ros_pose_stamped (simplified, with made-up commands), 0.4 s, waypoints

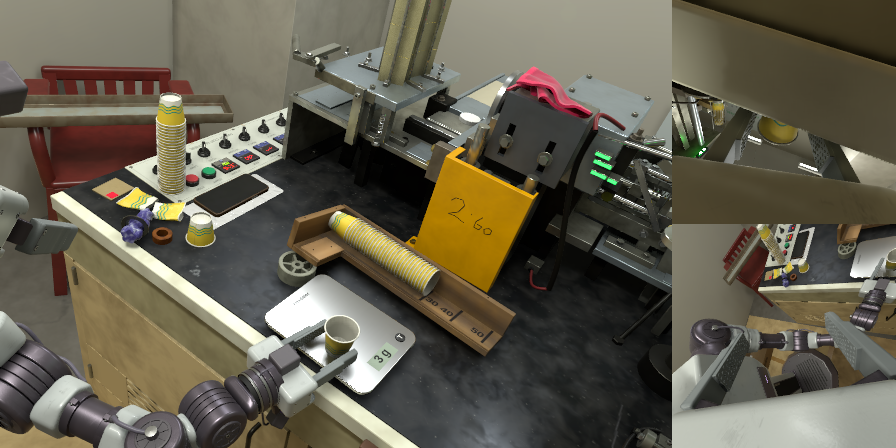R 312 54 395, 2 76 -65, 92 -26 -28, 104. L 685 216 39, 84 54 5, -54 84 0, 60. Camera 491 -318 683, 21 77 -60, 98 -13 18
right_pose: {position: {x: 0.3117, y: 0.0543, z: 0.3950}, orientation: {x: -0.758, y: -0.500, z: -0.239, w: 0.343}}
right_gripper: {position: 0.1040}
left_pose: {position: {x: 0.6849, y: 0.2161, z: 0.0389}, orientation: {x: -0.195, y: 0.661, z: 0.205, w: 0.695}}
left_gripper: {position: 0.0600}

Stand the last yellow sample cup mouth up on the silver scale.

right_pose: {position: {x: 0.3116, y: 0.0543, z: 0.3951}, orientation: {x: -0.758, y: -0.500, z: -0.239, w: 0.343}}
left_pose: {position: {x: 0.6669, y: 0.2041, z: 0.0434}, orientation: {x: -0.195, y: 0.661, z: 0.205, w: 0.695}}
left_gripper: {position: 0.0601}
